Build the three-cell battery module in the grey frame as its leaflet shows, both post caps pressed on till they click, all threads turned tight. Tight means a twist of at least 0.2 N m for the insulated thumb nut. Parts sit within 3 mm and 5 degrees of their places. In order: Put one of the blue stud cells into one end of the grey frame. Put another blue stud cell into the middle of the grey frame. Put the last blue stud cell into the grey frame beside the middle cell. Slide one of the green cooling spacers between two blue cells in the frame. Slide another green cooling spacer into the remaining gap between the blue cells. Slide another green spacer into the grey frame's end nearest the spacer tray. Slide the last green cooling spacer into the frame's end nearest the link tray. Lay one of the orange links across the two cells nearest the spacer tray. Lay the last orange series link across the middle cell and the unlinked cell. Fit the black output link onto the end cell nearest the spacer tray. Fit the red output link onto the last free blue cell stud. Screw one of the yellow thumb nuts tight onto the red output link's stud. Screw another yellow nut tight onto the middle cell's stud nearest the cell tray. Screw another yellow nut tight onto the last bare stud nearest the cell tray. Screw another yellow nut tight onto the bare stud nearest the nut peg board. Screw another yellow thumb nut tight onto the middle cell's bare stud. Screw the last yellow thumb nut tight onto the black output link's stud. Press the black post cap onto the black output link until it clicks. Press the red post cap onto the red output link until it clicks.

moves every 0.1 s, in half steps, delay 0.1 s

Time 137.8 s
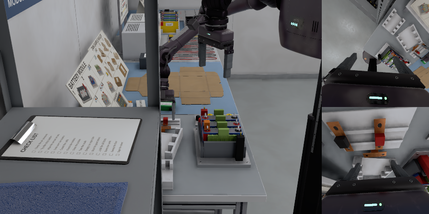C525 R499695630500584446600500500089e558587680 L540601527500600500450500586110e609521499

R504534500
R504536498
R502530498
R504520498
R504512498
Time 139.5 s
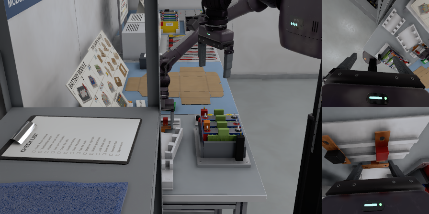C525 R499705630500584445600499500077e557595673 L540601527500600500450500586110e609521499

R504458500504496500500
R504438502506494501500
R509440515514486501500
R511450533520478502500
R518464560528470505500
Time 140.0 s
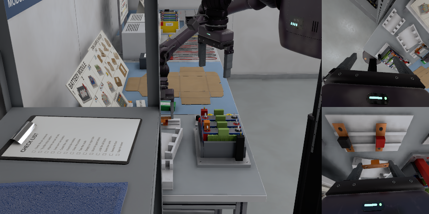C525 R500693633504588453600500508077e557586679 L540601527500600500450500586110e609521499

R526474579534462505500
R532484580533460507500
R533490570533460511500
R536494562533458515500
R539498556532456517500
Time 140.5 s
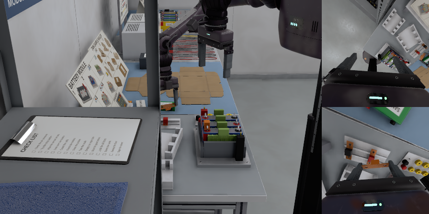C525 R507688654506599488588500547077e559574686 L539601527500600500450500586110e609521499

R541500552530456521500
R543500548530456523500
R546500545528456527500
R548500541525458529500
R551502537523460530500
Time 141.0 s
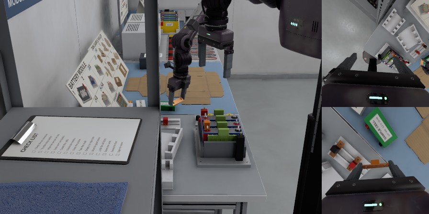C525 R518688667485598512564500577077e565565692 L540601527500600500450500586110e609521499

R551504533521462534500
R549506529517466534500
R548508527513470531500
R544510524511472531500
R542514522509474531500
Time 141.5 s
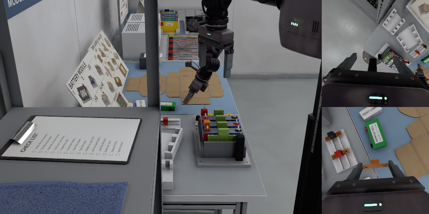C525 R532691676449584517533500595077e569560695 L540601527500600500450500586110e609521499

R542516522509474533500
R542520520509474535500
R545528516506474537500
R541534510504476537500e527624472
R534536503503480532500
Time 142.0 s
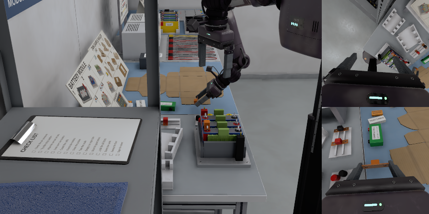C525 R542697682425566509511500599077e571579693 L540601527500600500450500586110e609521499

R520528496500488522500
R515520495499494510500
R504514496500498504500
R502512498
R502510498
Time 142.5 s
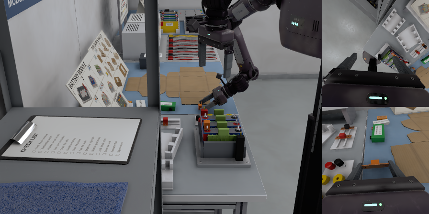C525 R546703682416554503503500600077e578597688 L540601527500600500450500586110e608521499

R502508500
R502504500
R502502498
hold
hold
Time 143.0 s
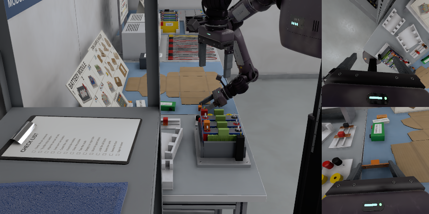C525 R546705682416554503503500600077e579599687 L540601527500600500450500586110e608521499

R502502498500500500512
hold
hold
hold
hold
hold
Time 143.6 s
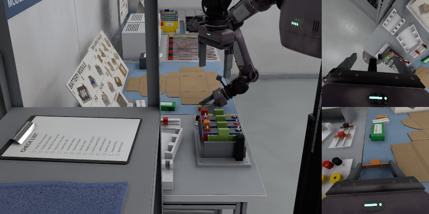C525 R546705682416554503504500600087e579600687 L540601527500600500450500586110e608521499

R502496498
R502492498500500498500
R502486498500500498460
R502472500501500492460
R502458502500500484460
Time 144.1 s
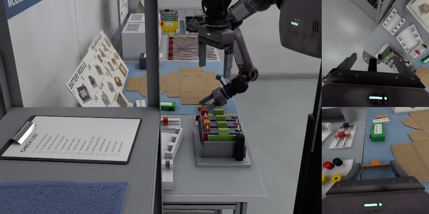C525 R546704682417555503504500600089e578598687 L540601527500600500450500586110e609521499

R502460500499500472500
R500470498498498460500
R502478498497498449460
R504486498497500445473
R504490498497500443500
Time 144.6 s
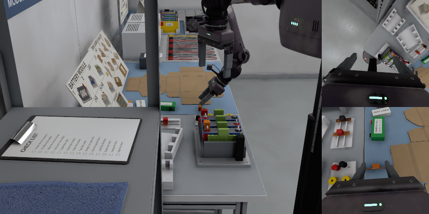C525 R546695682437578502503500600049e570570694 L539601527500600500450500586110e608521499

R504492498498500441500
R504494502498500440500
R504496504498500440500
R502498504498500440500
R500502502500500440500
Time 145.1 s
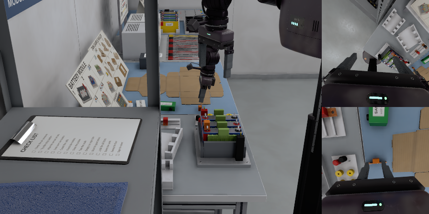C525 R546694681487599500503500600037e571552696 L540601527500600500450500586110e609521499

R498502502500500440500
R496504502500502442500
R496506500499502446500
R500508496499500454500
R503506494498500462500
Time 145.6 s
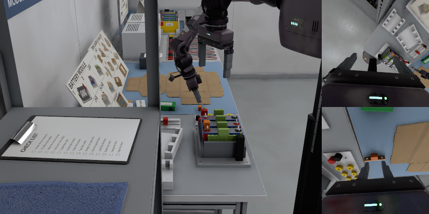C525 R545695683544590499503500600037e561578686 L539601527500600500450500586110e609521499

R505502494498500476500
R503500494501500490500e476526461
R504498500
hold
hold
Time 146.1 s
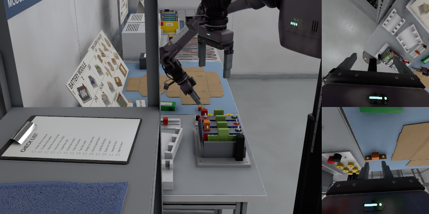C525 R544696682557582498503500600037e556585678 L539601527500600500450500586110e609521498

hold
R506504499500500498500
R508512499
R506520499500500498500e485524468
R506526499500500496500e479532452
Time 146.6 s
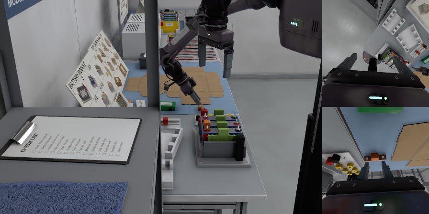C525 R545698682558581498503500600037e555588675 L539601527500600500450500586110e609521498

R502528498e479540448
R502526498500500498500e485538448
R504516498e488530461
R502508498e492516475
R506502501
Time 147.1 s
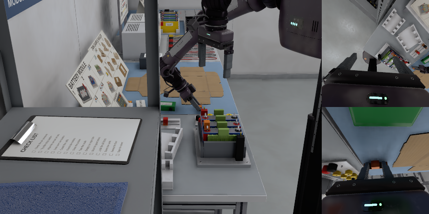C525 R545705682560580498504500600037e552595665 L539601527500600500450500586110e609521498

hold
hold
R504496498500500500477
hold
R504498498
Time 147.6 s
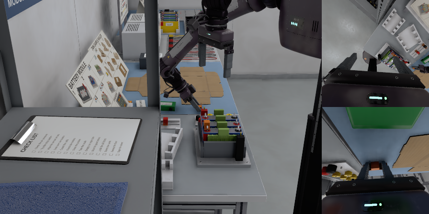C525 R545706682560580498503500600037e551595665 L540601527500600500450500586110e609521499

hold
hold
hold
hold
hold
R506492497
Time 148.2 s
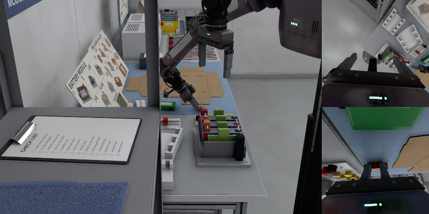C525 R545706682560580498503500600024e551595665 L540601527500600500450500586110e609521499

R508484499500500502500
R506466501501500508500
R504452498501500514500
R497452494500500524500
R489462487500498536500
